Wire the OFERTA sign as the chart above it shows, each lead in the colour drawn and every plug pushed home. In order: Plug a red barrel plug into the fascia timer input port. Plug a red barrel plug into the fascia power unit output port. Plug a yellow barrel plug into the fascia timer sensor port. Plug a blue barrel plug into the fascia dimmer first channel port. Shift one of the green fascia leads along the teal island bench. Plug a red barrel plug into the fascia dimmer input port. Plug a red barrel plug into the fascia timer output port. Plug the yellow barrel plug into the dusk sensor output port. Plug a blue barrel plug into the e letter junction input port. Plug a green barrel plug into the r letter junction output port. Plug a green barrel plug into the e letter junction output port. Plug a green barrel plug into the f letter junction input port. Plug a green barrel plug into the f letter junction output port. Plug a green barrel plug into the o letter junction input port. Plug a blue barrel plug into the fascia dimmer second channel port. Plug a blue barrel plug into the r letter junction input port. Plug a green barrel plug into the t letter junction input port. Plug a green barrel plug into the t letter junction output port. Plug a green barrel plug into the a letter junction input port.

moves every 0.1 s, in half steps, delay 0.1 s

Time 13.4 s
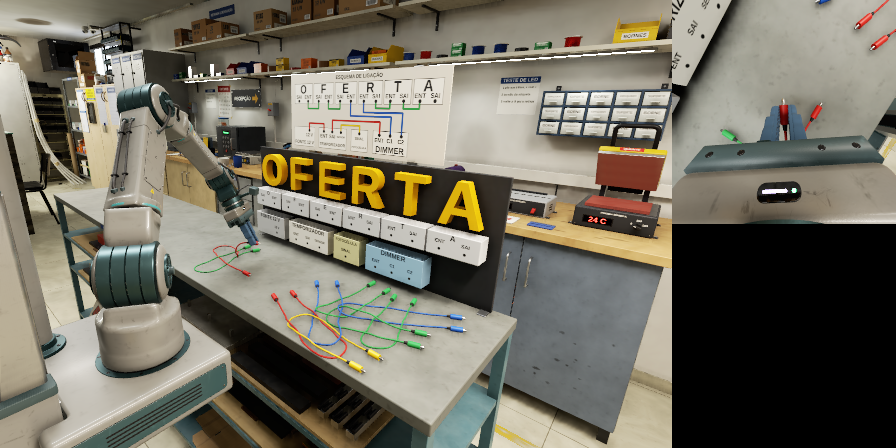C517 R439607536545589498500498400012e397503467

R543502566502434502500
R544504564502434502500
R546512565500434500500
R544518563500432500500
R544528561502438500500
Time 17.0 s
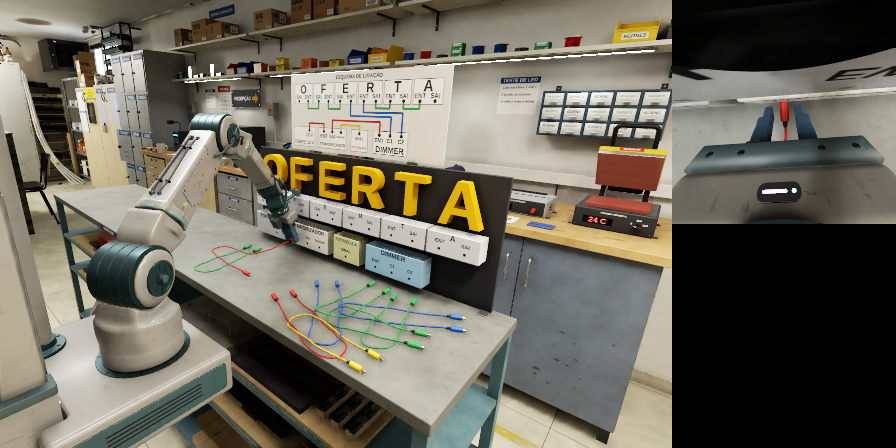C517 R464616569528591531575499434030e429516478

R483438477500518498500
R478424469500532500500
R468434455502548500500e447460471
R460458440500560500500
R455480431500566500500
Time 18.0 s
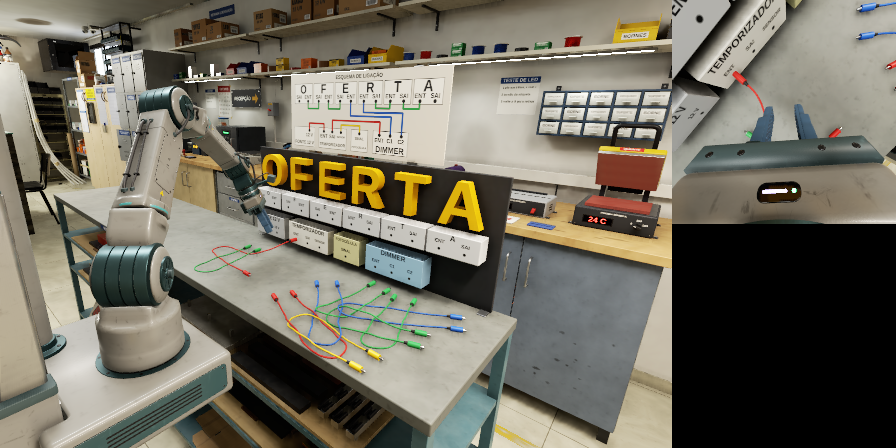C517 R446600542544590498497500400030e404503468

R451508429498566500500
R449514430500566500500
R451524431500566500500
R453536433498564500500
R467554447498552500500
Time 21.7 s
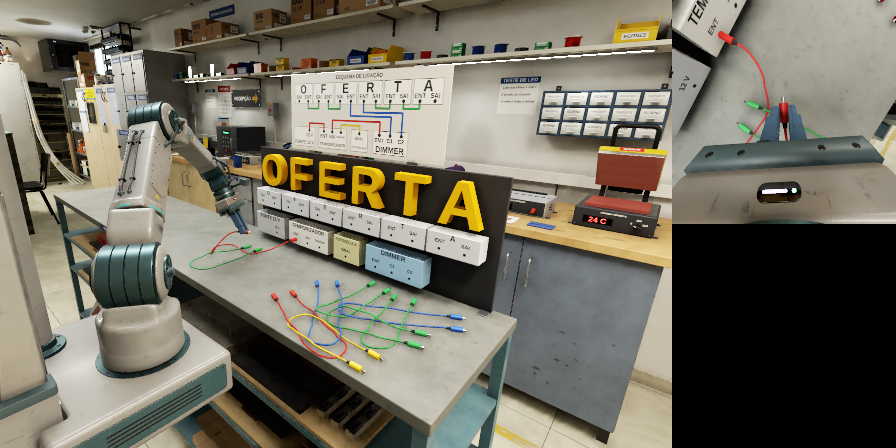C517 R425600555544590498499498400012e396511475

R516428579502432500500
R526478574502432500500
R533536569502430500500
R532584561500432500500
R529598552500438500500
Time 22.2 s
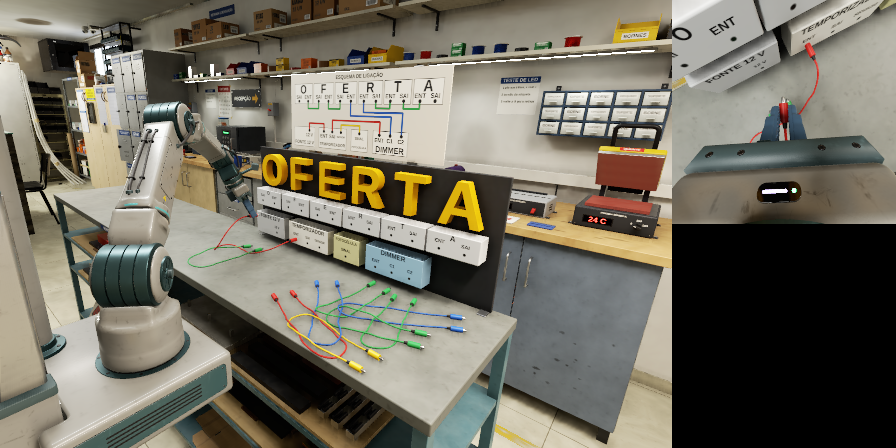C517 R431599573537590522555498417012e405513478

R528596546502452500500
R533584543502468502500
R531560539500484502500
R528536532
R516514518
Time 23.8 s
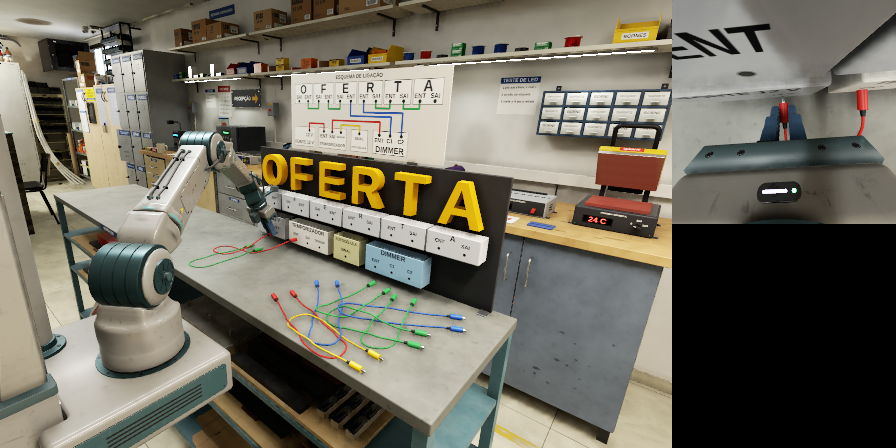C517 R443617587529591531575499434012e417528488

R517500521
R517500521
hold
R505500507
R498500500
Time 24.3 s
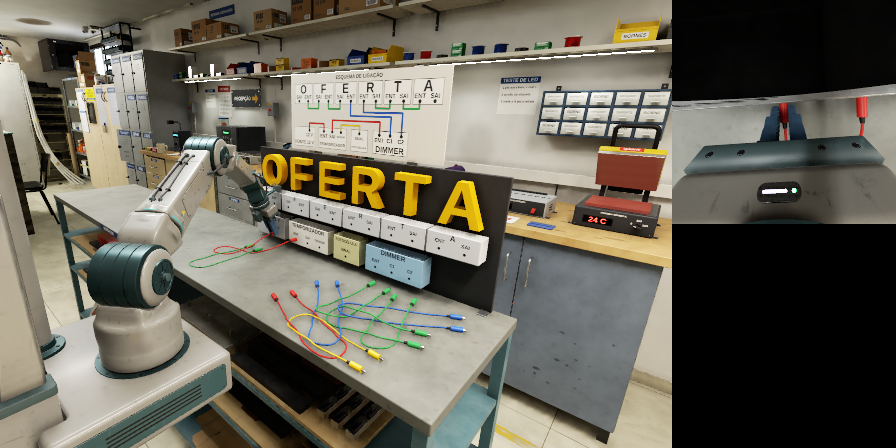C517 R445617588528591530575499434012e419531490

R495500495
hold
hold
R499500496500500502518
R497500495
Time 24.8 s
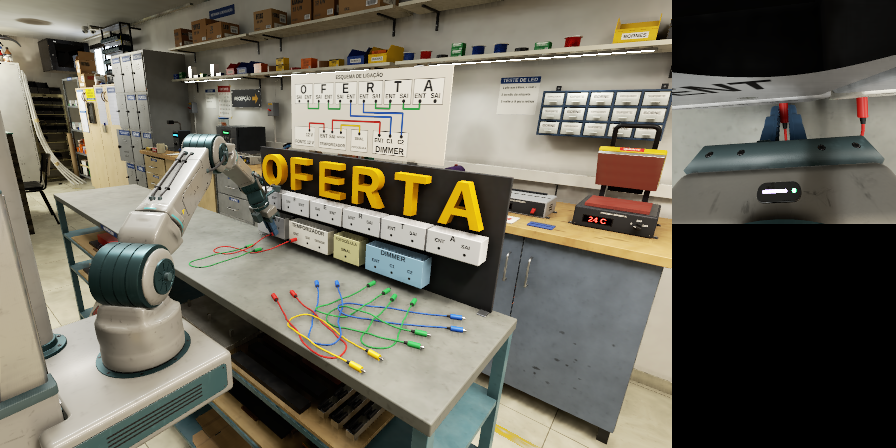C517 R445617588529590532575499434019e418529489

hold
hold
R500496498
R497480492
R493460479
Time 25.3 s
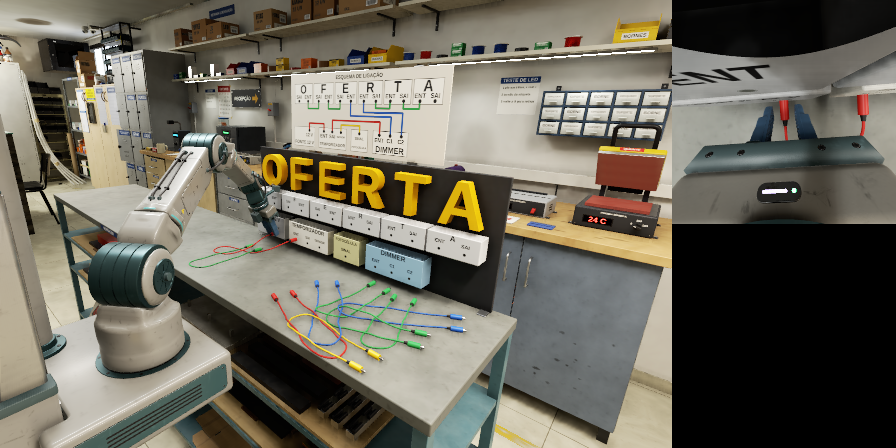C517 R444616587528591532575500434030e418528488

R499444451500504500500
R510440425500508500500
R527450405498512500500
R537464394498516500500e503422432
R545478389498522500500e503432434
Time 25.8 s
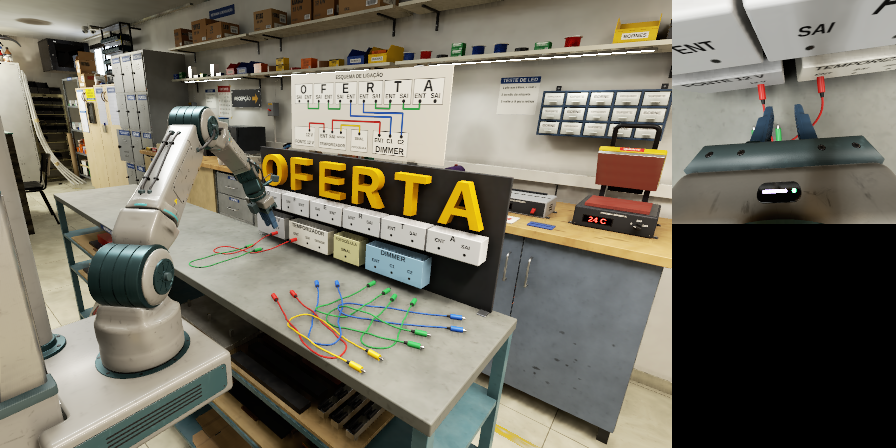C517 R447604569531591529570499428030e417509474

R548486385500528500500
R548490385500532500500
R548492387498534500500
R548494387498534500500
R548496385498534500500
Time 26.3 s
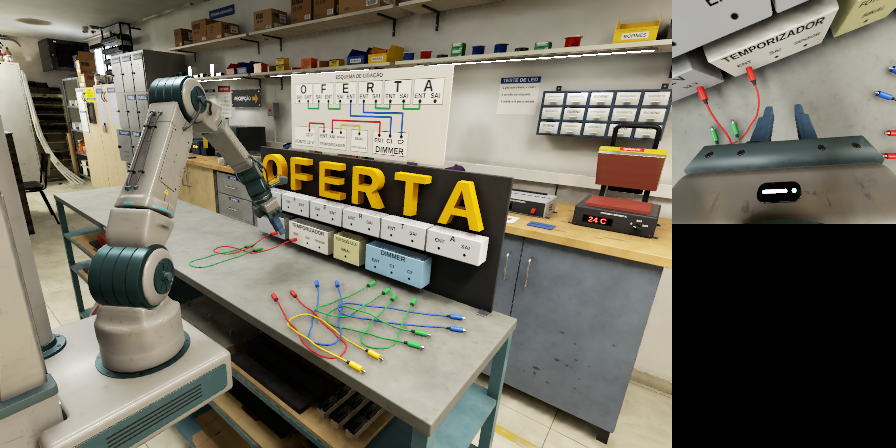C517 R459601540538590520549499413030e415496459

R546496385498534500500
R546496385498534500500
R546498387500534500500
R548498387500534500500
R548498385498534500500
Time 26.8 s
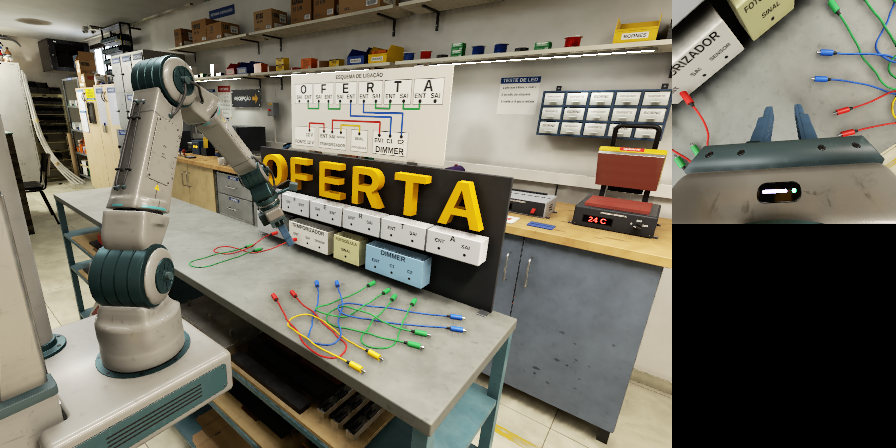C517 R471600512542590509521500402030e414489447

R546500385498534500500
R546500387498534500500
R546500387500534500500
R546500387500534500500
R546502387498534500500
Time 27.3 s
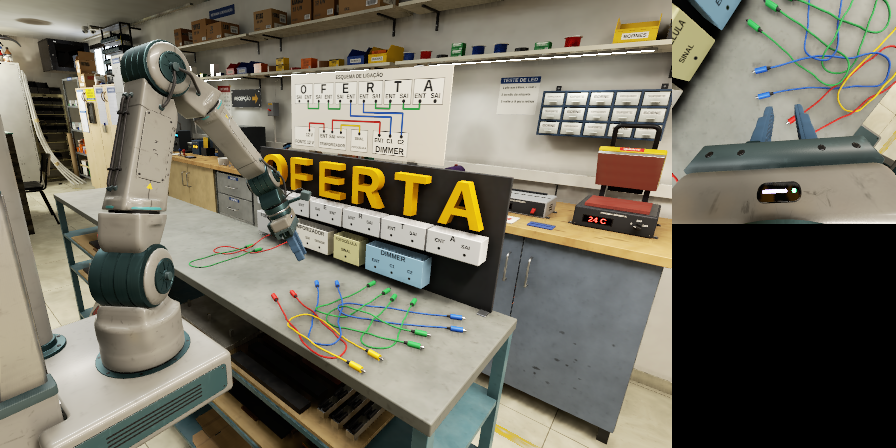C517 R482599483543590496492499400030e416485436

R546502387498534500500
R546504387498534500500
R544504387500534500500
R544504387500534500500
R543506389500534500500
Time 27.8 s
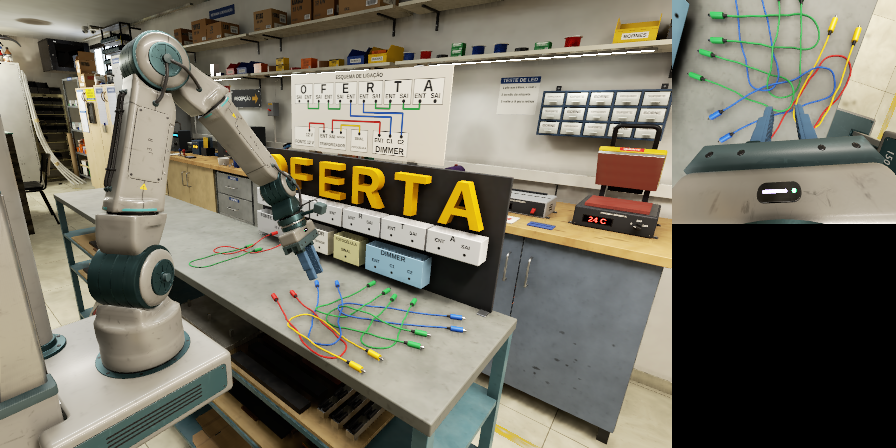C517 R493600454540590483463499407030e420483430

R545508389498532500500
R545510389498530500500
R543514391498526500500
R543520391500522498500
R542528397500518498500
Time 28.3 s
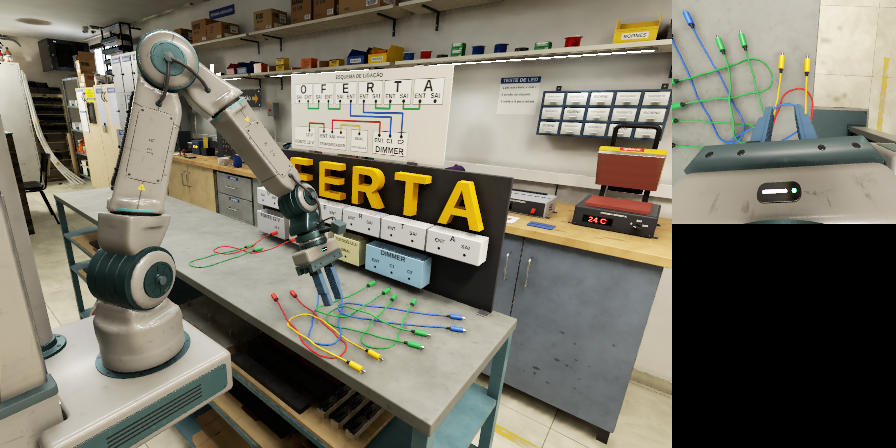C517 R504604426534590474442499419030e427484429

R538542410500512500500
R533554432500508500500
R524556457
R515546478
R507526491
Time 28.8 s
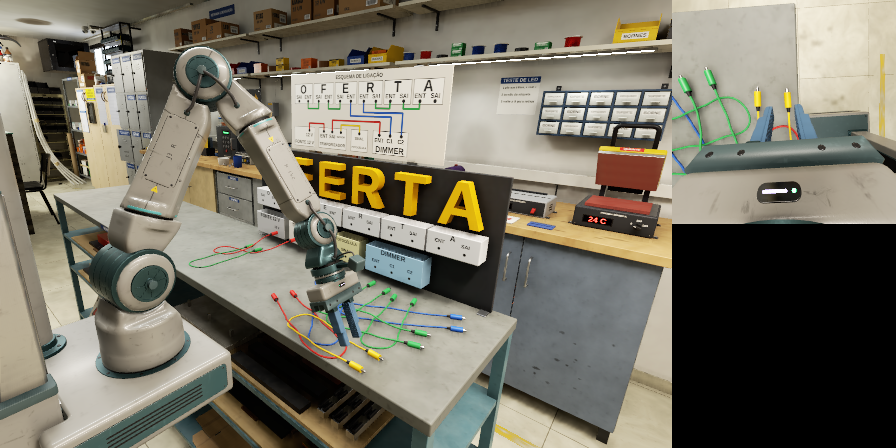C517 R511616411532590472436499423030e442490436

R502510498
hold
hold
hold
R503514492
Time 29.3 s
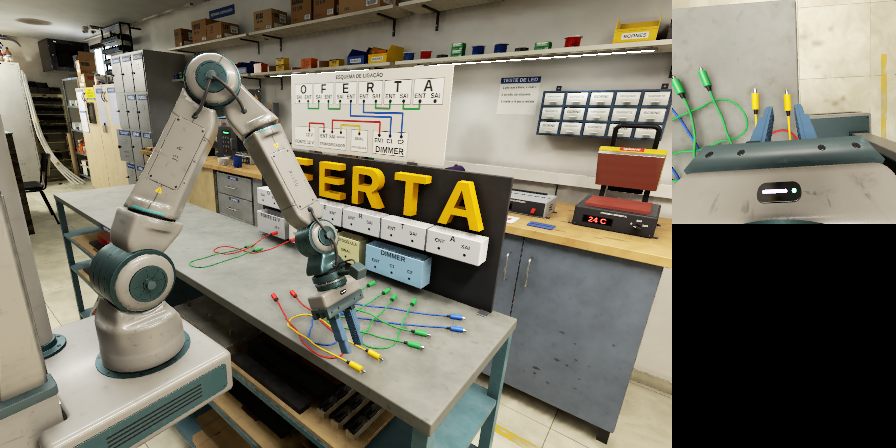C517 R511617411533590472436499423030e443491437

R506526485
R509536481500500502500
R508534485
R505528491
R505520495500500500491
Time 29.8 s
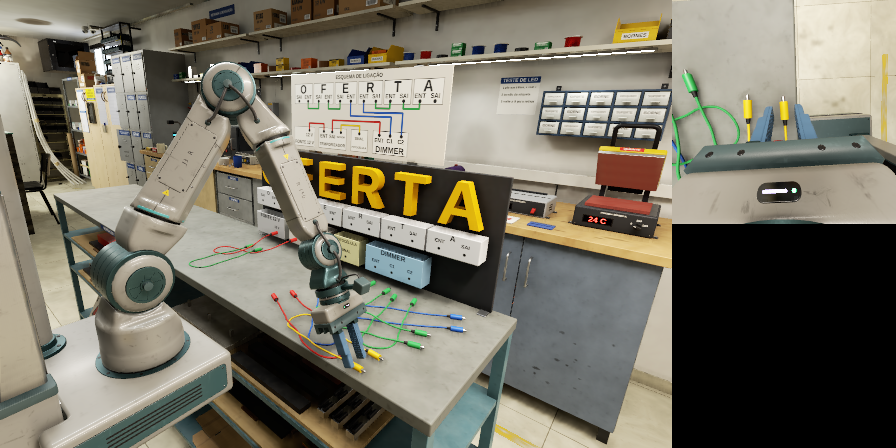C517 R513625407532591472436498423030e451496440

R503510496
hold
R500500500
R500500500502500500479
hold
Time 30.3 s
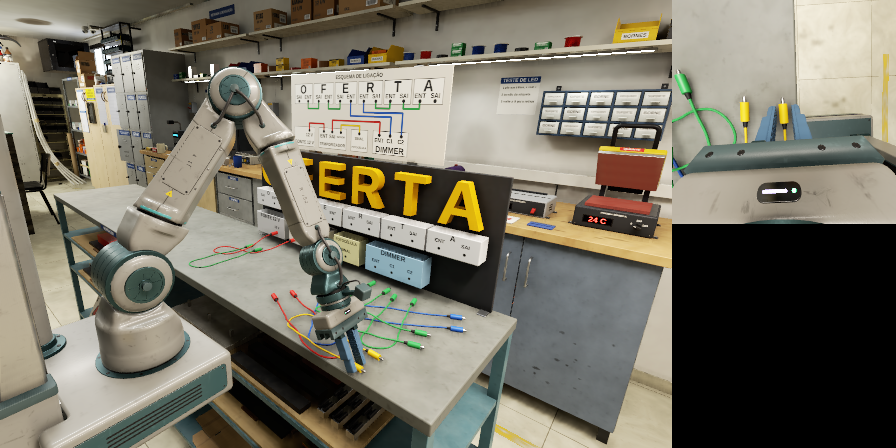C517 R513626407532591472436499423012e452497440

R500500500500500500500
hold
R500496502
R497478504
R495454509
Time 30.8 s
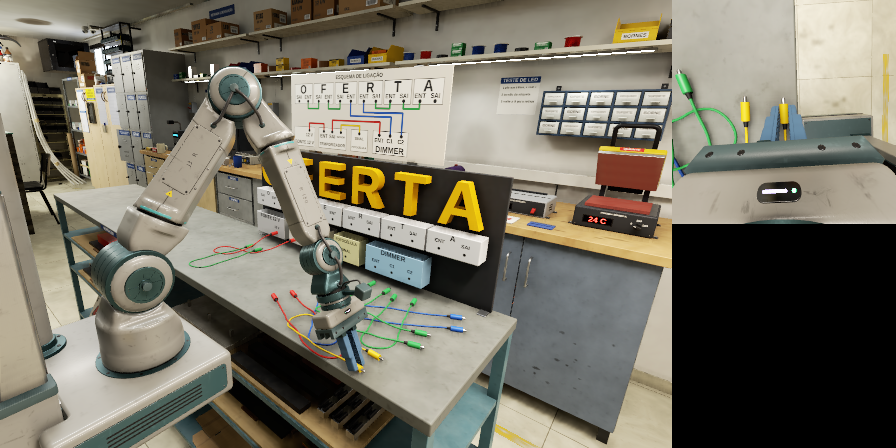C517 R513624407532591472436499423012e451496439

R487428522
R477410533e412446450
R463406547
R450410554
R437424562
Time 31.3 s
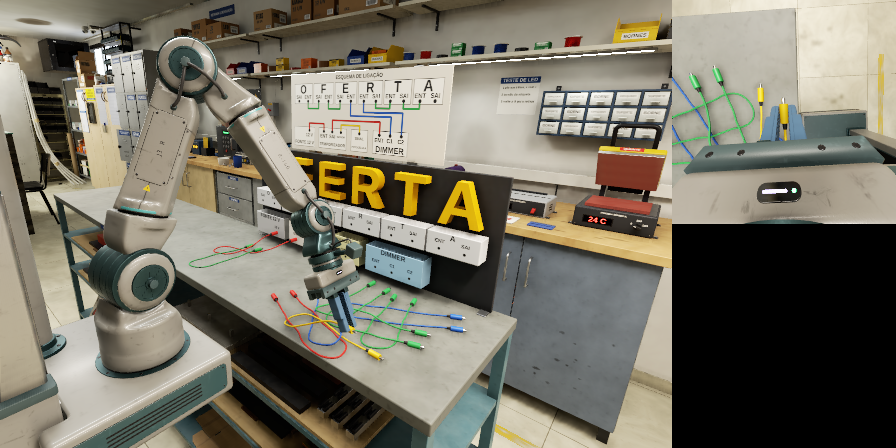C517 R506603416532591472437499423012e429484427

R431434565
R422450570
R417462574500498502500
R413474577
R411482577498498502500
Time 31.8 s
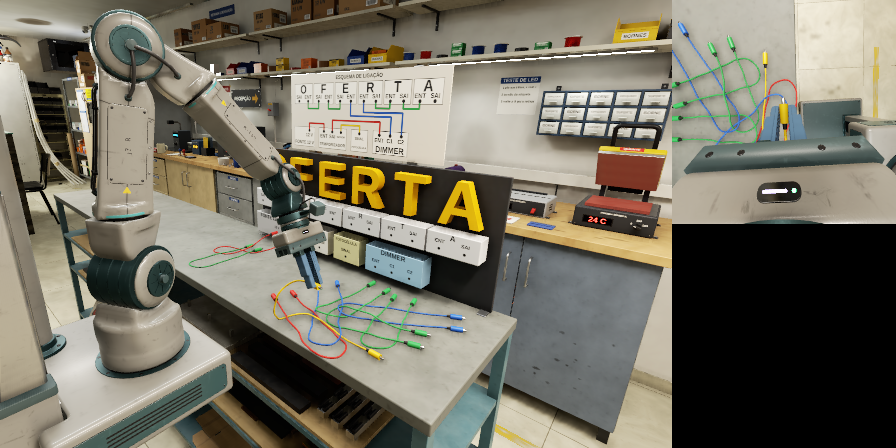C517 R487591434533590473437499422012e416479409

R411490579498492500500
R410496581500484500500
R410500581500472502500
R412504583500462502500
R414506585500454502500
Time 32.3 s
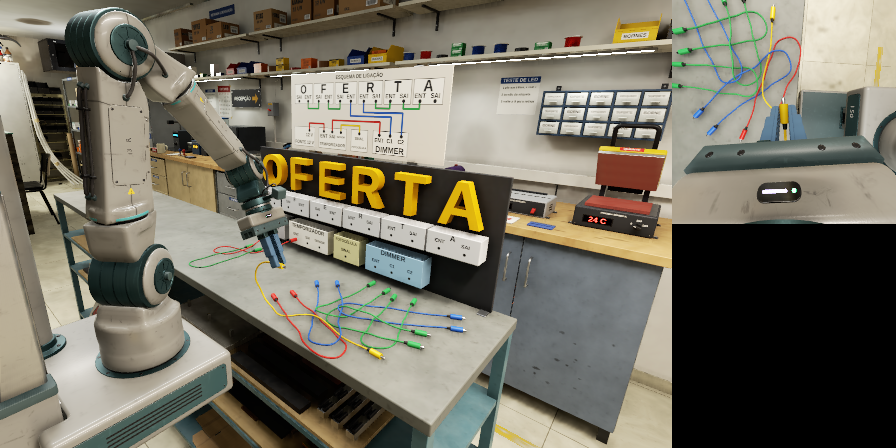C517 R465589454538590478452498412012e414479407

R413508587500448500500
R415508589500446500500
R417508592502446502500
R422508596502446502500
R424508599500446502500
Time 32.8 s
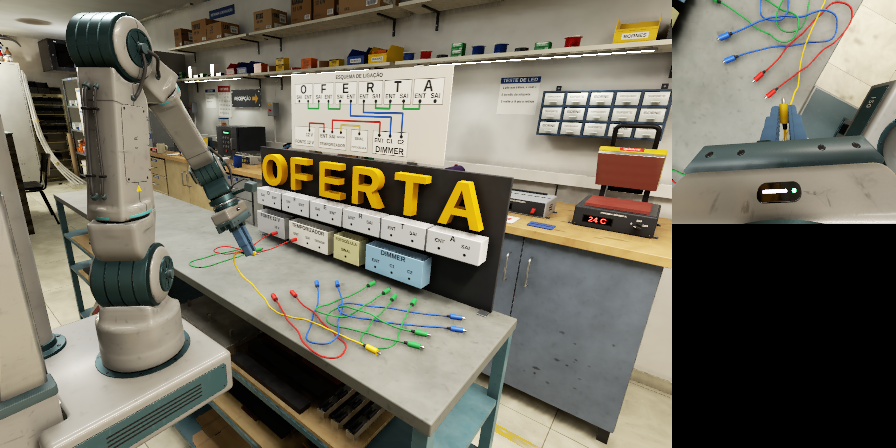C517 R446591474543590494491498400012e411479411

R427508603500446500500
R429508605502446500500
R433508606502446502500
R435506608502446502500
R438506613502446500500
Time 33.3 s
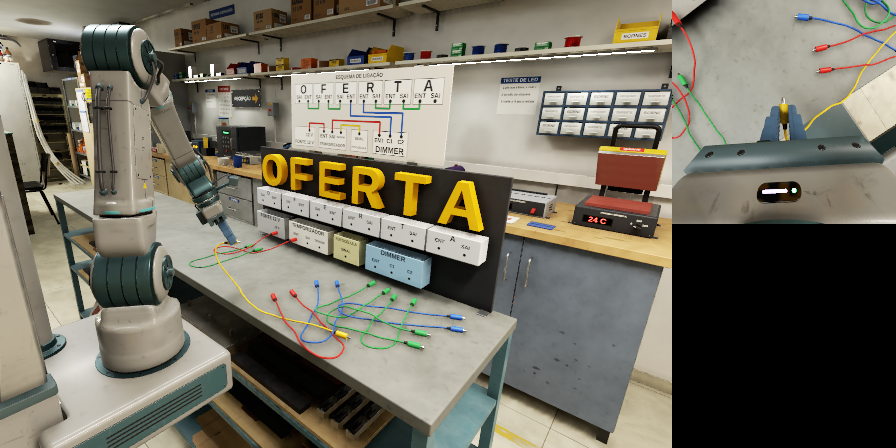C517 R427593503540590516541498409012e407482427

R440506613502446500500
R442506613500446500500
R444504614500448502500
R446504614502454502500
R448504612502462502500
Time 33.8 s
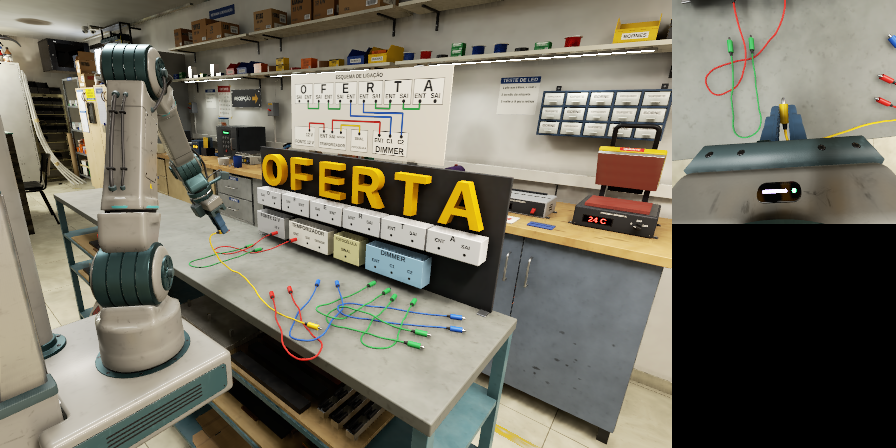C517 R413595532528591531577498436012e404487444

R453506605502474500500
R459504595502484500500
R467504576502492500500
R476502555
R490500529
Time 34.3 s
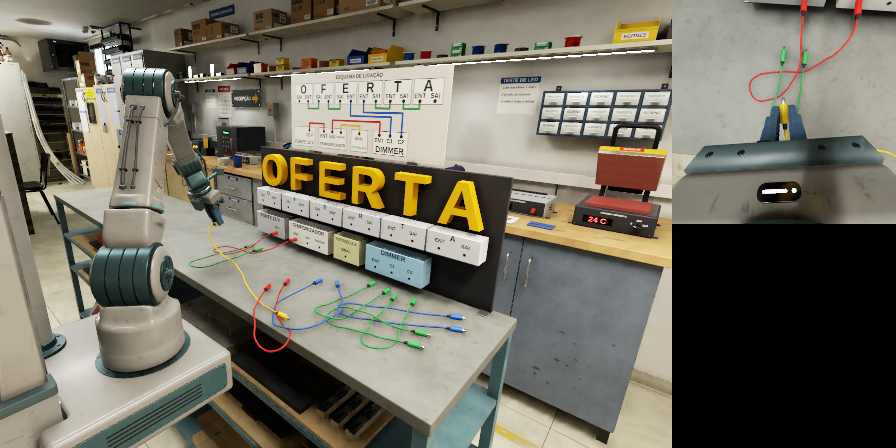C517 R403596553523591535585499447012e403495459

R497498510
hold
hold
hold
hold
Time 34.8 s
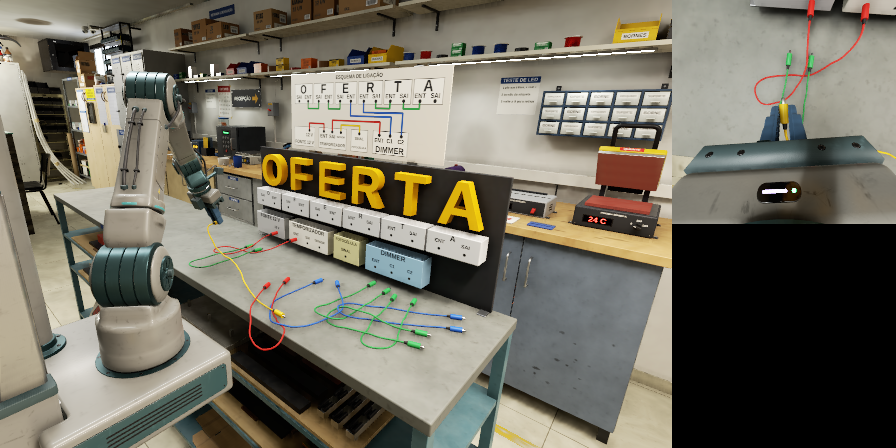C517 R402596555523590536585499447012e403496459

hold
hold
hold
hold
hold
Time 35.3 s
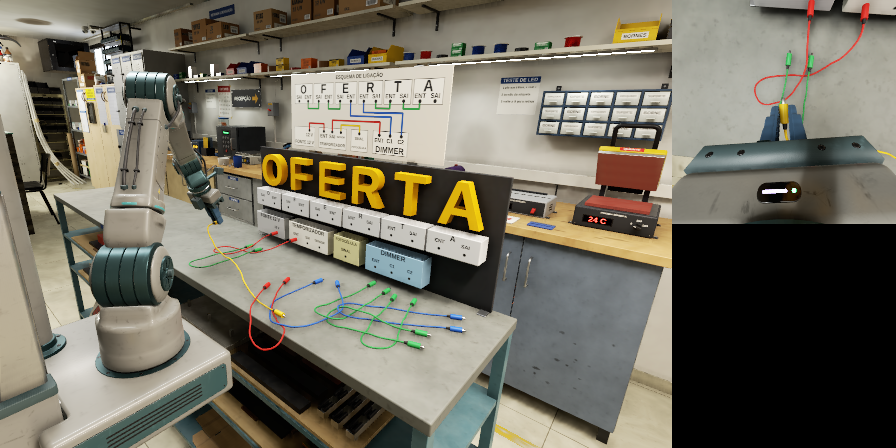C517 R403596554523590536585499447012e403496459

hold
hold
hold
hold
hold
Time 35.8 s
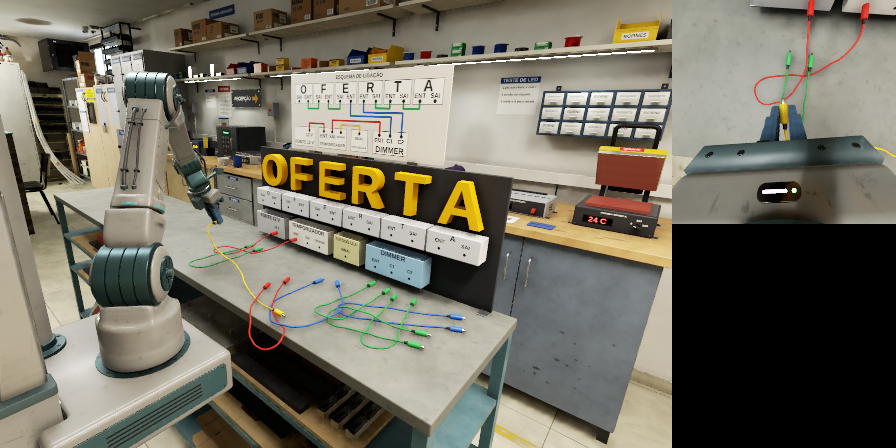C517 R403596554523590536585499447012e403496459

hold
hold
R498500502
R489498507
R474496515
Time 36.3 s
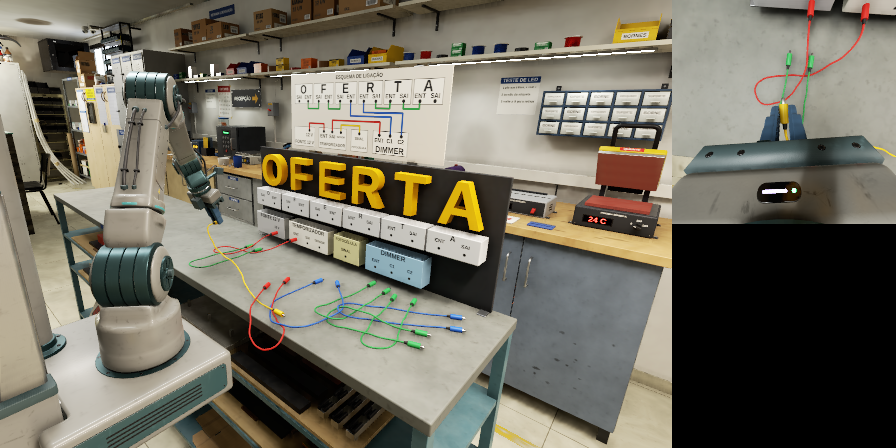C517 R402596555523590536585499447012e402496460

R456494526500496500500
R441492534500494500500
R430490541500490500500
R423488544500488500500
R423488546500488500500
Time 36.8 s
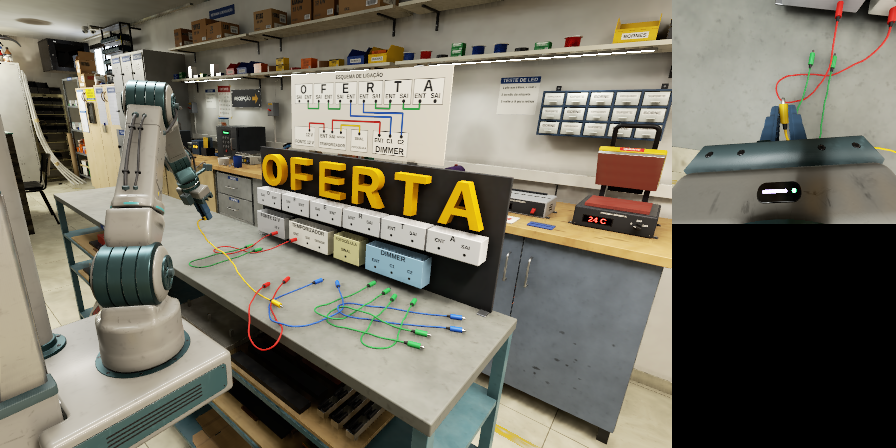C517 R387594564521591537588499452012e397502466

R423488544502488500500
R423488544502486500500
R425488544500486500500
R432490541500490500500
R439492534
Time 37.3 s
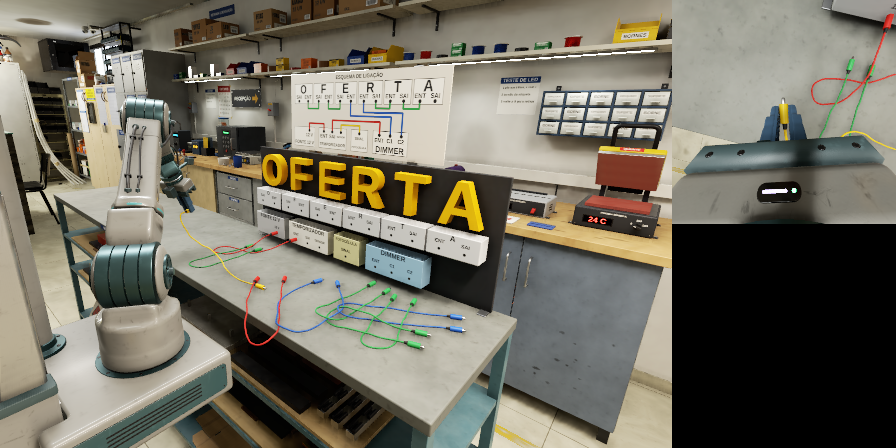C517 R368591575517591538592499462012e390511474

R454492526502496500500
R469494518
R486498510
hold
hold
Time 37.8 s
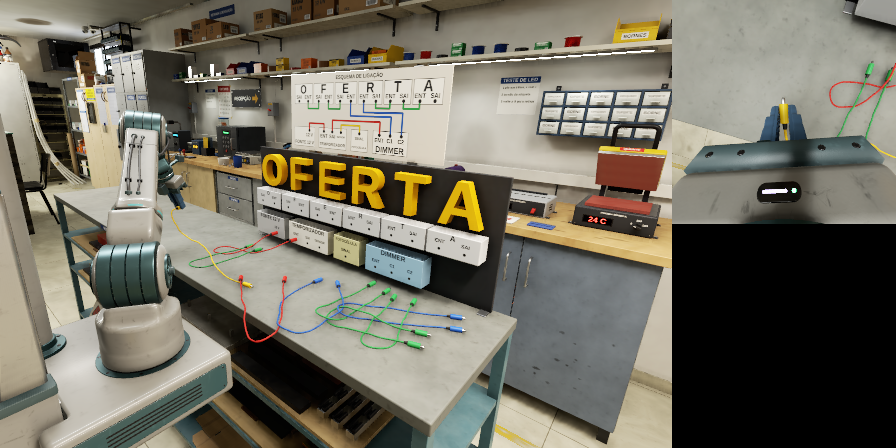C517 R361590579517590539593499463012e386516477

hold
hold
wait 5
R518494488
R536488475
R562482458500502502500
